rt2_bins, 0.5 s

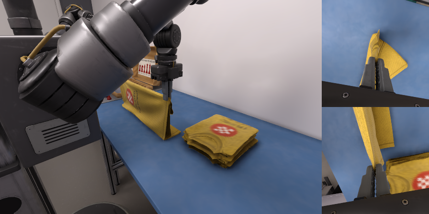R 398 -152 185, -1 0 -100, 100 -5 -1, 5. L 428 284 185, -1 0 -100, 100 -6 -1, 4. Base. Camera 32 -565 382, 58 71 -40, 77 -64 -2

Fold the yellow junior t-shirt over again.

0 129 128 126 128 126 128 239 129 128 125 128 126 128 242 128 128 128
